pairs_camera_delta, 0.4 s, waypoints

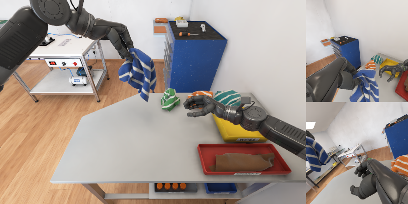R 149 30 567, -93 31 19, -12 -76 63, 36, tips 15 21 124, 21 72 125, 4 72 125, -13 73 121, -28 74 109. L -67 -150 439, 53 69 49, -41 71 -57, 0, tips 12 -39 125, 20 -50 126, 3 -51 127, -13 -47 122, -28 -49 109. Base. Head 0 40. Camera 573, 0 -73 -68

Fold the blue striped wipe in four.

R: position x=-27 y=-18 z=-23 rotation rx=-3.6 ry=-10.0 rz=+11.4 grip=+1 thumb thumb_x=+0 thumb_y=+0 thumb_z=+0 index index_x=+0 index_y=+0 index_z=+0 middle middle_x=+0 middle_y=+0 middle_z=+0 ring ring_x=+0 ring_y=+0 ring_z=+0 little little_x=+0 little_y=+0 little_z=+0 | L: position x=+5 y=-12 z=-2 rotation rx=-0.2 ry=+7.0 rz=+6.5 thumb thumb_x=+5 thumb_y=-25 thumb_z=-10 index index_x=+0 index_y=+14 index_z=-6 middle middle_x=+2 middle_y=+10 middle_z=-5 ring ring_x=+0 ring_y=-1 ring_z=+0 little little_x=+0 little_y=+0 little_z=+0 | base forward=-1 left=+0 turn_left=+0.0 | head pan=+0.0 tilt=+0.6
